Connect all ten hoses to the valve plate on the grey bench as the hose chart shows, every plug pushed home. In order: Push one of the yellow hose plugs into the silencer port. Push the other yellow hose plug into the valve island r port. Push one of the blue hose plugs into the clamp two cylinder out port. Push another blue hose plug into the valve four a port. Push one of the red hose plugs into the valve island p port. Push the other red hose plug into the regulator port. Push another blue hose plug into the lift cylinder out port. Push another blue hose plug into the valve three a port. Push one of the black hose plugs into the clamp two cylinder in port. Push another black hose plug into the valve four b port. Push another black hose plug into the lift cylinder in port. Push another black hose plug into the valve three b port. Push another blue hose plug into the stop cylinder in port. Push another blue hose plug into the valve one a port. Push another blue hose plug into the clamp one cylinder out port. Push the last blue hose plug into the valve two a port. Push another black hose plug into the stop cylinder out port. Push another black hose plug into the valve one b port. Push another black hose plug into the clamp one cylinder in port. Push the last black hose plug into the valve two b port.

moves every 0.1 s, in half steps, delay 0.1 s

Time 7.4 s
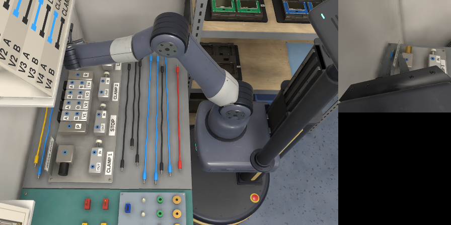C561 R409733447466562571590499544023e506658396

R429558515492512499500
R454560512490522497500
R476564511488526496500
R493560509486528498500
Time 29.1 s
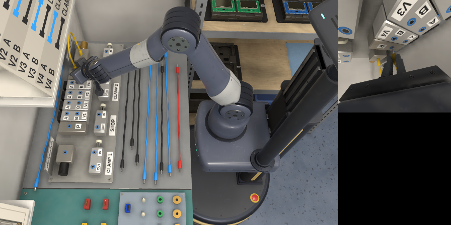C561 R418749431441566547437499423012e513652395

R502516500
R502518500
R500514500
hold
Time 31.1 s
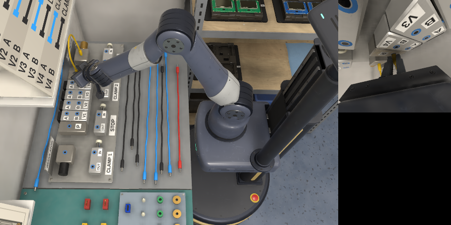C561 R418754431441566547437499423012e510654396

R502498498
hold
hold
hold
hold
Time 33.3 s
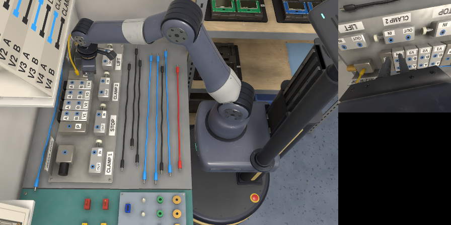C561 R433747423491600499520501402023e514653403

R493498495512456471500
R487498494514458474500
R485496494513458476500
R480496497515456476500
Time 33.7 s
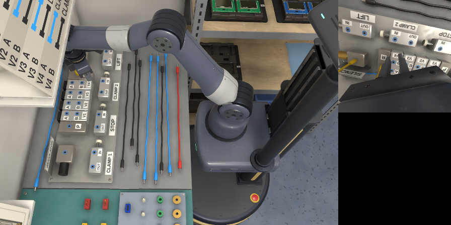C561 R431746421512599508552501415023e504660401

R474496499519456478500
R470496498520456482500
R468496500522456483500
R465496504524456483500
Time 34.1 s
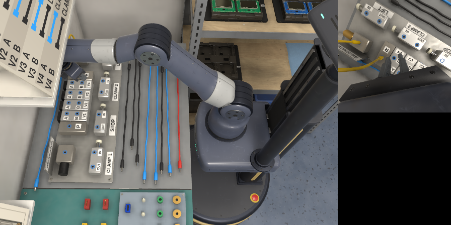C561 R425746421521594528578501437023e495669397

R463498503524456485500
R461498505526458489500
R459500509527458491500
R456504514529456492500
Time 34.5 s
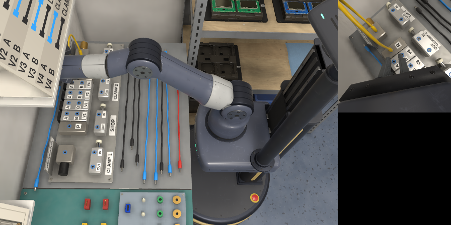C561 R416746422518584552594501467023e489677391

R455508520531456494500
R454512528531458498500
R453518536532458500500
R453524548530462502500
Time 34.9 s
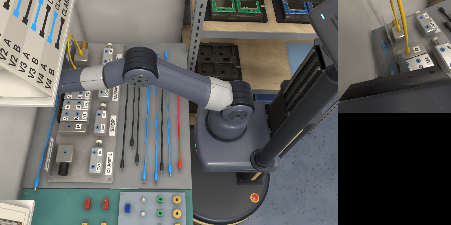C561 R405748427500568573600501499023e486682386

R454532561524466503500
R463534568514478504500
R477530566502492502500
R488526563490504501500
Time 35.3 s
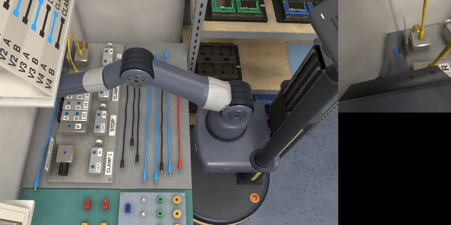C561 R396755440484557581598500520023e484686390

R497520554482514500500
R502514545480518497500
R506510535480518497500
R507506523484512500500
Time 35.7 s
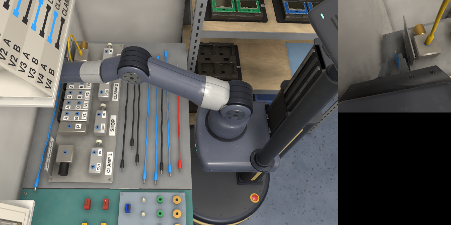C561 R395759451493567574600501509023e481694397

R505502509
hold
R500498500500500500500
R502498500
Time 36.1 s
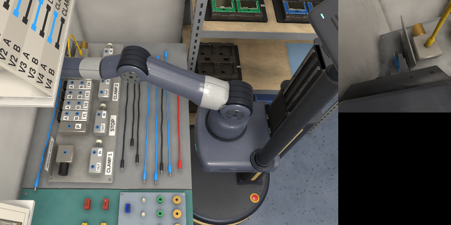C561 R396760453495571571600501506023e480697400

hold
hold
hold
R502508502500502500500
R502518502
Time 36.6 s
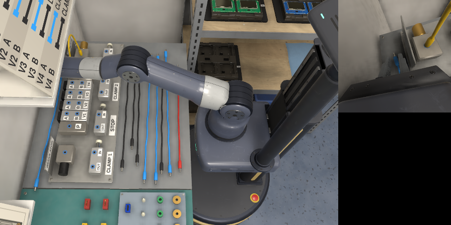C561 R396760453495571570600501506023e480697400

R502524502
R502522502
R502516500
R502510500
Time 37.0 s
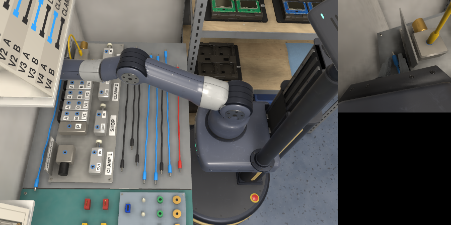C561 R396765454496571571600501505023e479700401

hold
hold
R500498500500500500477
hold
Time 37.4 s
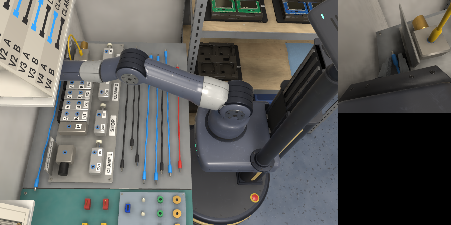C561 R396766454496571571600501505023e479701401

hold
hold
hold
hold
R502492498510496501500
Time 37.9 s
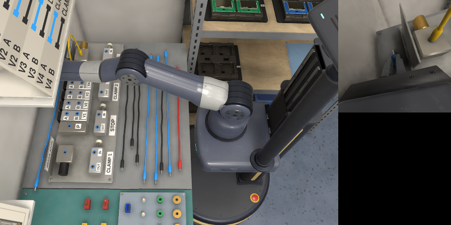C561 R396766454496571571600501505011e479701401

R502482496520490501500
R502474488524488501500
R498470482520488503500
R498470471507490505500
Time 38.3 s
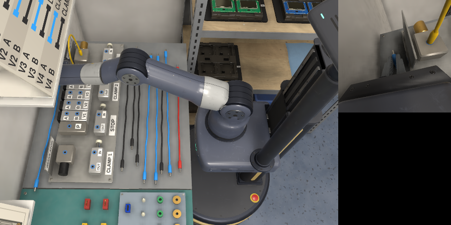C561 R396763452491562578599500511011e480697398

R498470467493494507500
R499474464482496514500
R499476462473498519500
R501478464469502522500
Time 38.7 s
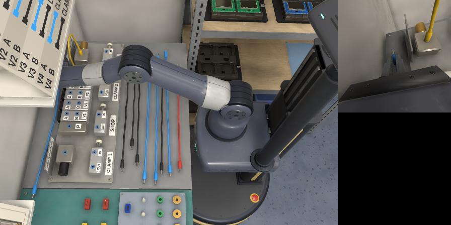C561 R395757445483563576598507516011e483688395

R504480468467506520500
R508480471467508518500
R510480473467510518500
R509482475468510516500
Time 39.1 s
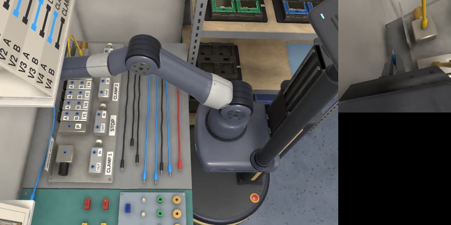C561 R395753438475576560596526509011e489678395

R511484477468512514500
R515484478466514514500
R519484480468516514500
R518482482468518514500
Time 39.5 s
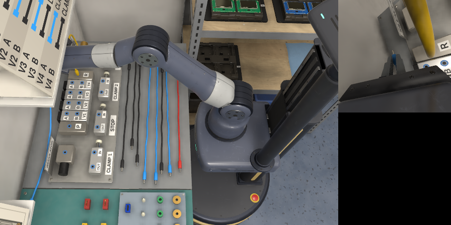C561 R398750432470585543593537492011e494670397

R521484481468518514500
R523486481470518514500
R524486483470518514500
R524486485472520514500
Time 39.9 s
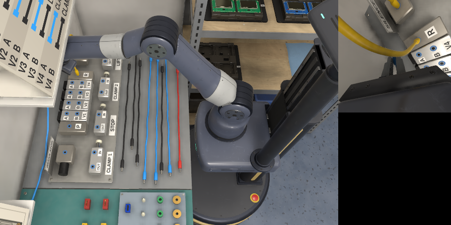C561 R402746428465590527585543470011e501663399

R526486483472522514500
R528486484472522513500
R530486484472520513500
R533488482470520512500
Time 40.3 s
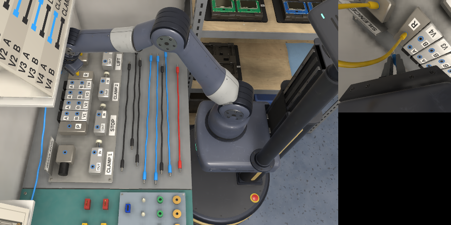C561 R407744425458590514574542447011e508657401

R537488481470522512500
R543488477468518510500
R550488472467514508500
R556492473465514506500
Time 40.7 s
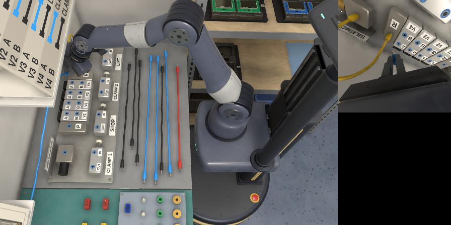C561 R415741420451587500561534428011e516651401

R562496470465514508500
R566500472466514510500
R570508473466514510500
R569520479466516510500
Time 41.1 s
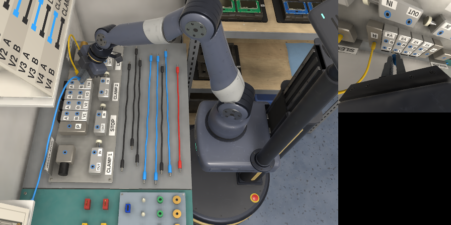C561 R428740414445582484550517415011e527645401

R562528488470518510500
R549532498475516509500
R533530506481514506500
R517518506490508503500
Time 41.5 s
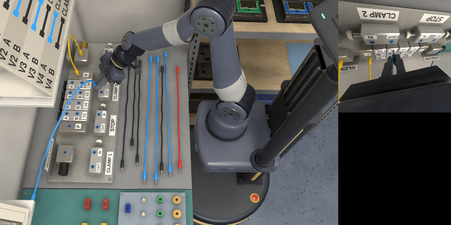C561 R441746411436573475538501408011e533643403

R506506501
hold
hold
hold
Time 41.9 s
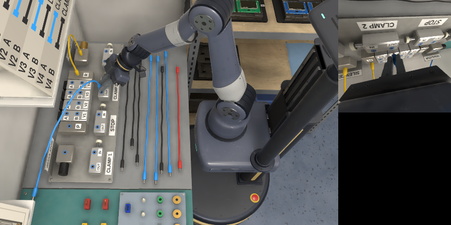C561 R444749412435571474535497406011e532643404

hold
hold
R502500502501500504500
R504504502503500506500
R504508502
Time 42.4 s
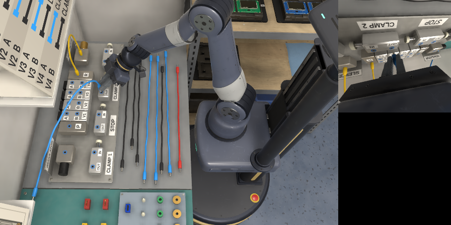C561 R444749412434570474535498406011e532643404

R502512500
R500516500
R500518500
R502512500
